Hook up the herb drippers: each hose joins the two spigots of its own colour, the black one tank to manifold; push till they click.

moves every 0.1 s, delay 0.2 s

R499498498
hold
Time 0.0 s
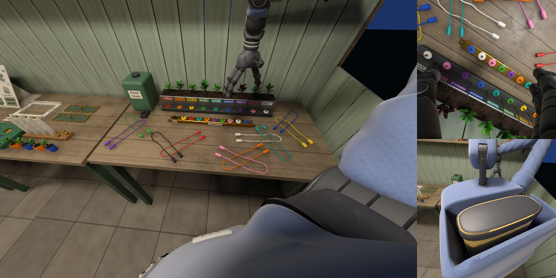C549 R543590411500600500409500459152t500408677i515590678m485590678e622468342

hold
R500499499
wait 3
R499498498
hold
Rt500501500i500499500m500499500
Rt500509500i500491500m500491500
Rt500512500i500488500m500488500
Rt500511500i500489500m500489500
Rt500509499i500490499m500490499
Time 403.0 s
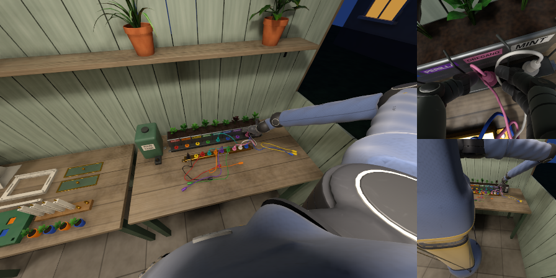C549 R580705447486581557598520496028t500477676i515521677m485535679e659565344

Rt500495502i500504502m500501501
Rt500496501i500503502m500496501
Rt500500501m500499500
Rt500504500i500496500m500495500
R499499499t500505500i500494500m500495500
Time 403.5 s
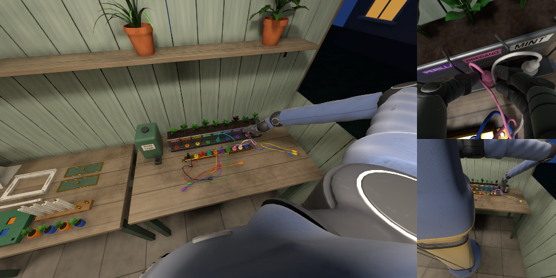C549 R580705447486581557598520495025t500477676i515522678m485526678e659565344

R499499499500499500500t500505500m500495500
R499499499t500505500i500494500m500495500
Rt500501500i500493499m500494499
Rt500499499i500493499m500494499
Ri500493499m500493499
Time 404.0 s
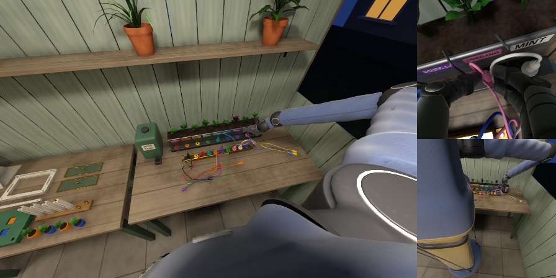C549 R580706448486581556598520496016t500482677i515518679m485522679e659565344

Ri500493499
Ri500493499m500494500
Rt500499500i500492499m500494499
Ri500498498m500493499
Ri500498498m500493499
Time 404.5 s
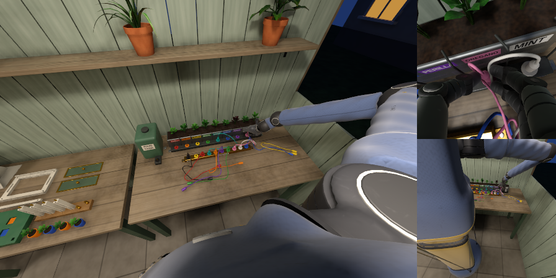C549 R580706448486581556598520496014t500479676i515514679m485517679e659565344

Rm500493499
Ri500497499m500497499
R498501499t500510496i500490496m500490495
R497503499t500523490i500480492m500480491
R497505500t500535481i500471485m500471485
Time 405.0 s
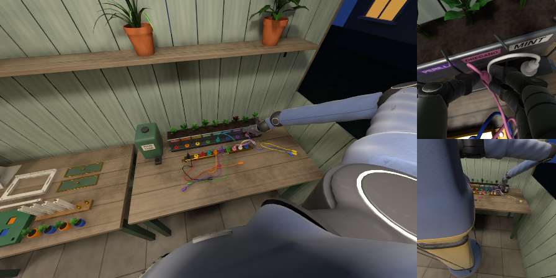C549 R580706448486581556598520496012t500479676i515513678m485514679e659565344

R497507501t500535481i500470485m500470485
R496507502t500530484i500472485m500474487
R495507502t500525487i500474487m500480490
R494508501t500521490i500477489m500483493
R494509500t500518492i500480491m500486495
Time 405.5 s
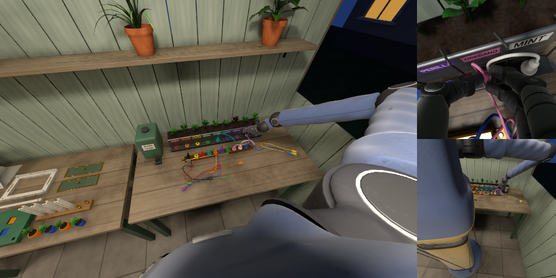C549 R580707449487581557598519496003t500484674i515512678m485508675e658566346

R496510499t500515494i500483493m500489497
R498508499t500510497i500485494m500495499
R499508500t500506498i500487495m500498499
R500508501t500503500i500490497m500501501
R500509502t500499501i500493498m500504502
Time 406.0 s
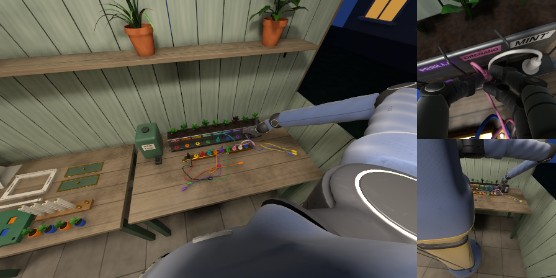C549 R580708448486581557598520496001t500485674i515513678m485505674e658566346

R500510504499500500500t500498501i500495499
R499510505t500499501
R497511506
R496511506
R495512505
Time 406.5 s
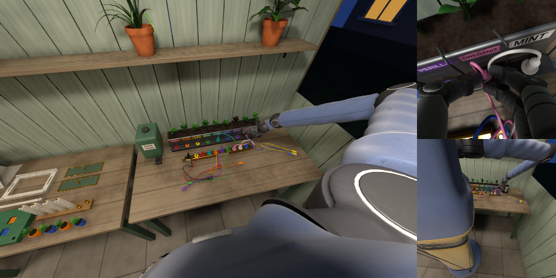C549 R581708449486581557598520496003t500483674i515512677m485504674e658566347

R495513504
R496513503
R497507502i500494500
R496499501t500504499
R496494500t500503499i500496499m500505503
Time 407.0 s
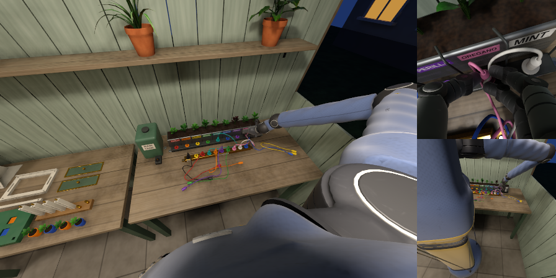C549 R581709449486581557598520495006t500480676i515512677m485505674e657567347

R497493500t500499500i500502500m500510503
R497493500t500495501i500507500m500515503
R498493500t500494501i500508499m500516502
R498494500t500494501i500506499m500514502
R499496499t500496501i500505499m500509501
